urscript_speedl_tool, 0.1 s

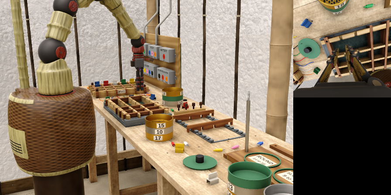R -57 472 2126, 0 100 0, 17 0 -99, 26. Base. Camera 605, -1 25 97, 100 3 0

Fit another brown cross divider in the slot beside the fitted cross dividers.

speedl(in_tool([0.175, 0.218, 0.002, -0.04, -0.04, 1.25]), a=5)
rq_move(204)
set_base([0.000, 0.000, 0.00])
